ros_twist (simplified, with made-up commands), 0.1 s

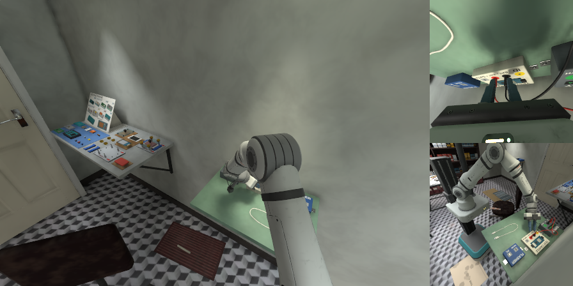R 664 150 60, 47 -53 -70, 67 73 -11, 24. Base. Camera 8 191 696, 82 23 -53, 28 -96 1

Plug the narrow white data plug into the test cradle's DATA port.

twist: {linear: {x: -0.131, y: -0.075, z: 0.017}, angular: {x: -0.58, y: 0.96, z: 0.66}}
gripper: {position: 0.024}
cmd_vel: {linear: {x: 0.000, y: 0.000}, angular: {z: 0.00}}
